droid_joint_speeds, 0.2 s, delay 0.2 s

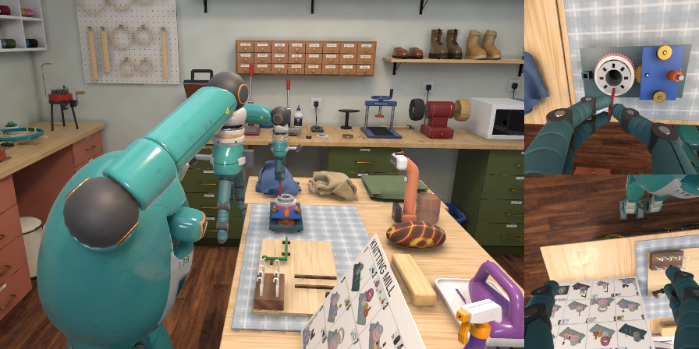R joints 118 88 -59 117 130 -112 -23, 307 -257 1218, 0 0 -100, 0 100 0, 126, tips 0 -75 146, 12 74 147, -12 74 147. L joints 74 112 -61 103 -76 89 -79, 363 529 1047, 0 9 -100, -2 -100 -9, 0, tips 0 8 145, 12 -8 147, -12 -8 147. Torso joints 468. Base. Camera 435 -989 1540, -9 95 -30, 100 9 1

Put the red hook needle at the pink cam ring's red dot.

[0.00, 0.00, 0.00, 0.00, 0.00, 0.00, 0.00, 0.00, 0.000, 0.000, 0.000, 0.000, 0.000, 0.000, 0.000, 0.000, 0.000, -0.09, -0.01, -0.07, 0.05, -0.04, -0.16, 0.02, 1.00, 0.000, 0.000, 0.000, 0.000, 0.006, -0.001, 0.000, 0.006, -0.001, 0.000, 0.000, 0.000, 0.00]
